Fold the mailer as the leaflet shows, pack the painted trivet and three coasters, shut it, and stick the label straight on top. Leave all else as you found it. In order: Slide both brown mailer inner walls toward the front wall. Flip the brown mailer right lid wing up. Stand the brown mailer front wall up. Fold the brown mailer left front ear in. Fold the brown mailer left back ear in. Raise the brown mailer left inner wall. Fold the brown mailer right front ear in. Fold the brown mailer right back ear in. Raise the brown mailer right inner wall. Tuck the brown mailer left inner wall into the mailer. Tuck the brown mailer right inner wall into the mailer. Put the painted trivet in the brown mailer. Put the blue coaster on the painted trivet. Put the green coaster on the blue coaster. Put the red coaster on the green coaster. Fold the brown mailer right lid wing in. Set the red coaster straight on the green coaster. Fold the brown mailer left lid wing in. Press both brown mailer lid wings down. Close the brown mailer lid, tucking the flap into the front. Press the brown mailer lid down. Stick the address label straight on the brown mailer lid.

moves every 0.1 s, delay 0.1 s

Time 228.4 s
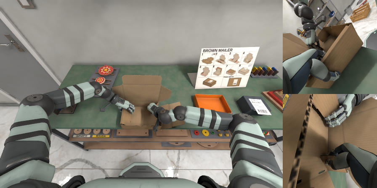C552 R519663341522591535429491570000t509536603i517544605m504546605r489548602e595602290 L476661339511599498402511517049t514486604i517427605m503422605r489416603e410584301 E500552

Lt500489499i500508500m500504500
Lt501487498i500508500m500504500
L501500500500500501500t501486498i500509500r500501500
L501501500501500505500t501484497i500509499m500503500
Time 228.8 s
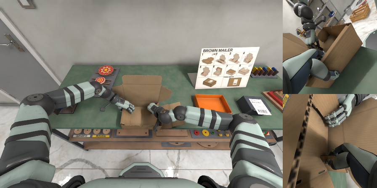C552 R519663341522591535429491570000t509536603i517544605m504546605r489548602e595602290 L476661339510599498402511517043t514484604i517430605m503426605r489416603e410583301 E500552

L501501500502500508500t501483496i500509499m500504499
L502501500502501510500t501483496i500509499m500504500r500501500
L502500500502501510500t502482495i500510498m500505499
L501499500501500507500t502482495i500510499m500504500r500501500
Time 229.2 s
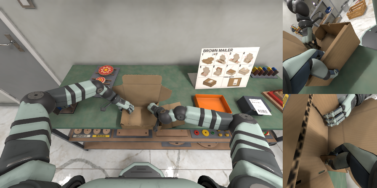C552 R519663341522591535429491570000t509536603i517544605m504546605r489548602e596602290 L475662339500600500402500517033t514479604i518436605m503431605r489417603e412581302 E500552

L501499500500500504500t502481494i499510498m500505499r500502500
L501498500t502480494i499509499m500504500
Lt503480493i500509498m500504499r500502500
L502497500500500495500t503479493i500509498m500504500r500502500
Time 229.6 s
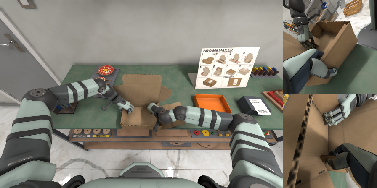C552 R519663341522591535429491570000t509536603i517544605m504546605r489548602e596602290 L473662339493600500402493517021t514473603i517442604m504436604r489419603e414579303 E500552

L501497500499500490500t503479491i500509497m500504499r500502500
L501497500498500487500t502478491i500509498m500504500r500503500
L502497501498500486500t502478490i500509497m500504499r500503500
L503497501498500486500t502478490i500508498m500504500r500503500
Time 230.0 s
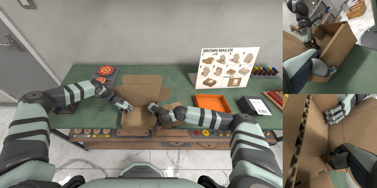C552 R520663341522591535429491570000t509536603i517544605m504546605r489548602e596602290 L473662339504600499401504517011t515468603i517448603m504441604r489421603e410581301 E500552

L503497501498500486500t502477489i500508497m500504499r500503500
L504497501498501486500t502476488i500509497m500503499r500503500
L504497501499501488500t502475487i499511496m500503499r500504500
L505496501500500497500t502474486i499512495m500503499r500504500
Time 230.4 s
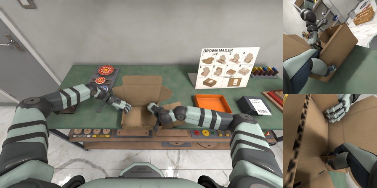C552 R520663341522591535429491570000t509536603i517544605m504546605r489548602e596602290 L472662339522597495404523516007t516466603i518449604m504445603r489425603e407586298 E500552

L505496501502500508500t502473485i499512495r500504499e503495503
L505496501503501513500t502472484i500513495r500505499
L506495501503501513500t502472484i500515494m500502500r500505499
L505496501502501508500r500506500
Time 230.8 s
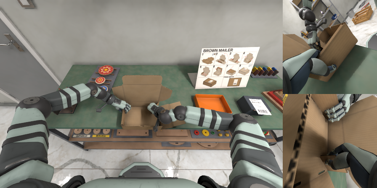C552 R520663341522591535429491570000t509536603i517544605m504546605r489548602e596602290 L472661339515599497403515517004t516465603i517449604m504448602r489430602e408584299 E500552

Li499516494m500502500r500505500
L504497501500500500500t502472484r500505500
L504497501i500517493m500502499r500505500
Lm500503499r500505500
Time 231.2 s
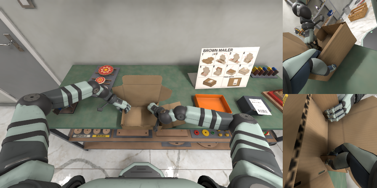C552 R520663341522591535429491570000t509536603i517544605m504546605r489548602e596602290 L472661339508600498402508517003t516465603i516449604m504449602r489436602e409582300 E500552

Li501518493r500504500
L506498500501501504500r500504499
L508499500502501508500t501471483r500504499
L509499500502501510500
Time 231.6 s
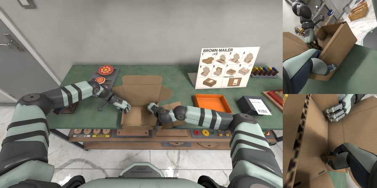C552 R520663341522591535429491570000t509536603i517544605m504546605r489548602e596602290 L472661339506600499402506517003t517465603i520449604m504450602r489441602e409582300 E500552

L509499500501500509500
L507499500500500501500t500469482i496516493r500502500
L505499500499501493500
L503499500498501488500
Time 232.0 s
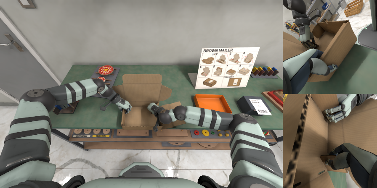C552 R520663341522591535429491570000t509536603i517544605m504546605r489548602e596602290 L473661339496600500401496516003t518467604i520451604m504451602r489444601e412580302 E500552

L503499501498500486500t501468481i499514494r500502500
L503499501498500486500
L503499501498500486500
L504499501498501486500t501469482r500502500
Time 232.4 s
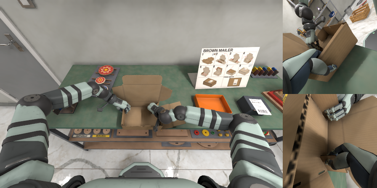C552 R520663341522591535429491570000t509536603i517544605m504546605r489548602e596602290 L472661339513599497402514517003t517466604i518450604m503450602r490447601e408584300 E500552

L504498501499501488500
L505498501500500498500
L505497500502500508500r500502500
L505497500503501512500
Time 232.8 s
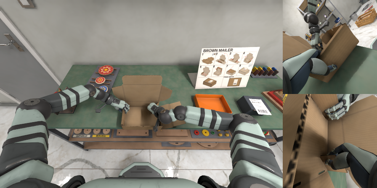C552 R520663341522591535429491570000t509536603i517544605m504546605r489548602e596602290 L472661339524597495404525516004t517466604i518450604m503450602r490448601e407586298 E500552

L505497501503501512500e508490507
L505497501502501508500t501471483i498517493m500503499r500502500e506497503
Le503500502
hold
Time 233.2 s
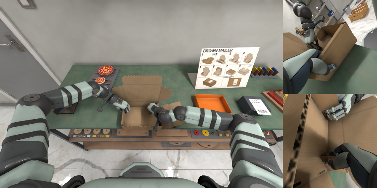C552 R519663341522591535429491570000t509536603i517544605m504546605r489548602e596602290 L472661339508600498402508517003t517465604i518449605m503449602r490450601e408583300 E500552

Li501517492r500502500
R504515497498498499500
R506514496497492498500
R509514494497486498500
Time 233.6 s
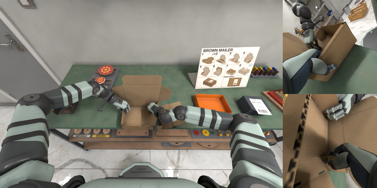C552 R520663341522591535429490569000t509536603i517544605m504546605r489548602e596602290 L472661339508600499402508517003t517465604i519449605m503450602r489451601e409582300 E500552

R512513493497483498500 Lt500471483r501500500
R513512493497482497500
R513511494497482497500
R513511494497482497500
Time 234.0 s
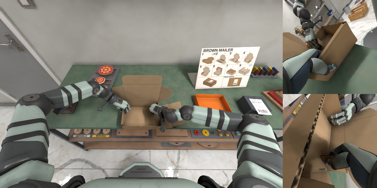C552 R522662339516591538415493553000t509536603i517544605m504546605r490547602e601597287 L472661339508600499402508517003t517465604i520449604m503450602r490452601e408582300 E500552

R512510494497482497500 Lm501503498r500501500
R511510495497484498500e505498495
R508510496497489498500
hold
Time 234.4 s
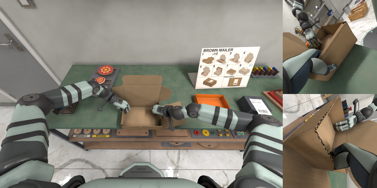C552 R526662338508592539405495531000t509536603i517544605m504546605r490547602e606594284 L472661339507600499402508517003t517465604i521449604m504450602r490452601e408582299 E500552

hold
hold
R502509497t504517493i500490496m500495498r500498499
R501508497t499500500i500499500m500499500r500500501
R500507497t500499500i500501500m500501500r500501500
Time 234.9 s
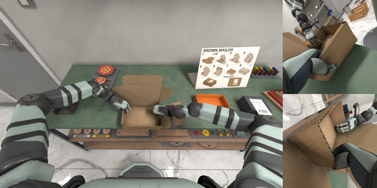C552 R526662337508592539404496528000t509536603i517544605m504546605r490547602e606593283 L472661339507600499402508517003t517465604i521449604m504450602r490452601e408582299 E500552

R500504498r500501500
R499495500495496501500t502500500i500501500m500502500r500502499
R498488499490493502500i500501500r500502500 Lt499472484
R497481499487492503500t501496500i499505500m500505500r500505500
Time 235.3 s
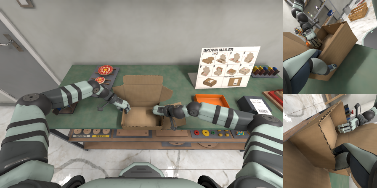C552 R525663336507593535403497526001t509533604i517546605m504547605r489548602e605593284 L472660339508600499402508518003t517465604i521449604m504450602r490451602e408582299 E500552

R497477499486491503500t502491500i500510499m500508500r500508500
R498475499486491503500t503486500i500512500m500511500r500511500
R498475499486492503500t503485500i501512500m500512500r500512500
R498477499487492503500t502488500i500511500m500512500r500511500e488491513
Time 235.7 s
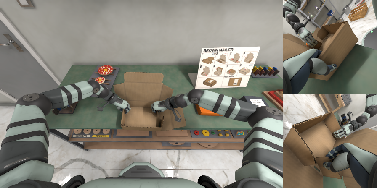C552 R524654335499599517401497514017t511525604i517555605m504555605r489556602e603586288 L472660339508600499402508518003t517465604i521449604m504449602r490451602e408582299 E500552

R497480497488494503500t501489500i500511500m499512500r500511500
R490486488494505504500t500490500i500511500m499510500r500510500
R482490479501517506500
R477490471504523507500r500503500
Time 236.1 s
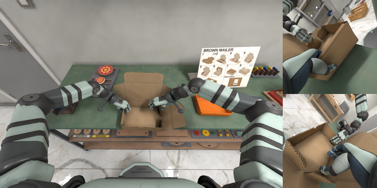C552 R522646333493600501401493511045t513511604i517568605m503569605r489570602e601583290 L472660338508600498402508518003t517465604i521449604m504449602r490451602e408582298 E500552

R475489467504524508500i500501500 Lt500473484i496518492m500504498r500503499
R473490466504524508500
R472491467504524507500e496515501
R472492472504524507500e486519509
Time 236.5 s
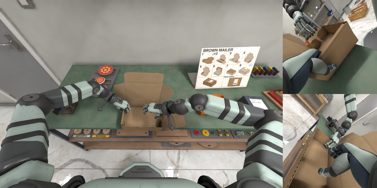C552 R511642321485598511411482543053t512506604i517572605m503572605r489573602e606587285 L472660339508600499402508518003t516465603i518448604m504449602r490451602e408582299 E500552

R471494476504523507500 Lt500474485i500517493m500505498r500502499
R467497481503515505500
R461501486
R457506492e450510528
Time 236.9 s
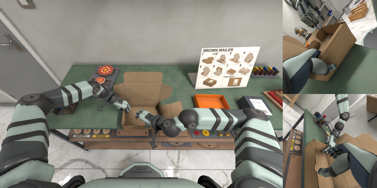C552 R498640311480596520430472566053t512506604i517572605m503572605r489573602e595594292 L472660339508600498402508518003t517464603i519448605m504449602r490451601e408582299 E500552

R457509496e452514520 Li497518492r500502499
R465512499e464515510
R475514502
R487516504 Li502516494r501503498
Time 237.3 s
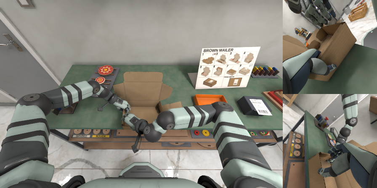C552 R481644309481596521430472566053t512506604i517572605m503572605r489573602e576599300 L473661339508600498402508518003t515464603i514448604m504449602r490451601e409582299 E500552

R497516505
R501512506
R502507507 Lt502474486i502519493m500506498r500502499
R501504507
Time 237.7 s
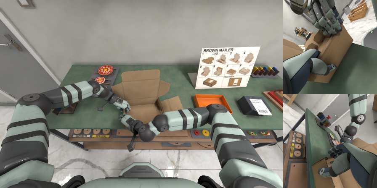C552 R477650311481596521431471566053t512506604i517572605m503572605r490573602e575602300 L472660339508600498402508518003t515464603i515448605m504449602r490453600e408582299 E500552

R501504506
R502504504 Lt501473485i501520492m500507497
R502504501
hold
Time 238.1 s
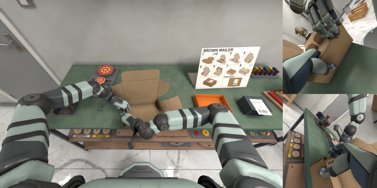C552 R477650314480595522431470566053t512506604i517572605m503572605r490572601e576601300 L472661339508600499402508518002t516464604i514448605m504450602r490453600e408582299 E500552

Rr499500501
Lt502474487i504518493r500501500
R502506500 L501500499t500481491i504514495m501504498r500500501
R502509500 L500503498t500485494i503511496m501503498r500499501
R502510500498500499500r498500502 L500506497t498488495i500510497m500501499r500498501
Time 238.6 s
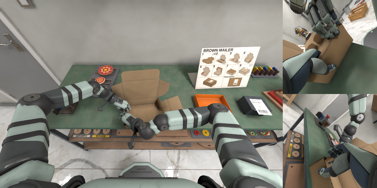C552 R477650314480595523431470565053t512506604i517572605m503572605r490573602e576601300 L472661339508600499402508518003t516465604i517448605m504451602r490453600e408582299 E500552

R501510500 L500509497t498489496i500508498r500499501
R501510500m501499499 L500510497t497490496i500507498m500501500
R501511501 L500511497t497491497m500500501r500499500
R502512501 L500510498t498492497i500506498m500499501r499500500
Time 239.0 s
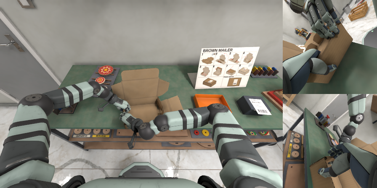C552 R477651315480595523431469565053t512506604i517572605m503573605r489573602e576601301 L472662340508600499402508518004t515466604i517448605m504450602r490452602e409583300 E500552

R502512501m500499500r500499501 L500509499
L499509499m500496501
Rm499500501r500498502 L499509499
Lm500497501
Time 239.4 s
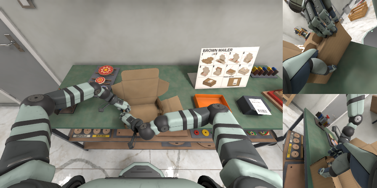C552 R477651315479595524431469565053t512506604i517572605m504572605r489574602e576601301 L472664340508600499402508518005t515466604i517448605m504449603r489452602e409584301 E500552

Rm499499501r500497502 Lt499492498m500499501
hold
hold
Lt499492497
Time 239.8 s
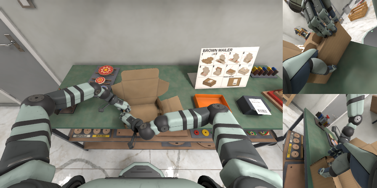C552 R477651315479595524431468565053t512506604i517572605m504573605r489573602e576601301 L472664340508600499402508518007t515466605i517448605m504446604r489452602e409584301 E500552

Rm499498500 Li500505499
Rr500497501
hold
hold
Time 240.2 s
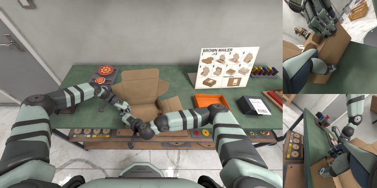C552 R477651315479595524431469565053t512506604i517572605m503573605r489573602e576601301 L472664340508600499402508518007t515466604i517447605m504446604r489452602e409584301 E500552

R502504500r501497501 Lt499489497i500508498m500501500
R502497500 Lt501479491i500513496m500504499r501502500
R501492499 Lt503469482i500520492m500508497r501504499
R502488498 Lt503468481i499520491
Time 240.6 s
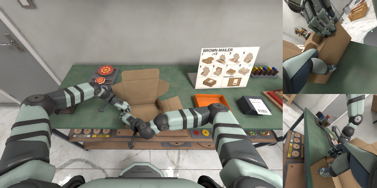C552 R477651315480595522431470566053t512506604i517572605m503573606r489572603e576601301 L473664340508600499402509518006t515466605i517448606m504447604r489452602e410584300 E500552

R506489498497503499500r500501499 Lt502468481i498522490m500505498r500503499
R512493500495507497500m501501499r500502499e493499503
R522495504494509496500e498497502 Lr500503499
R531496508494509496500m501501500
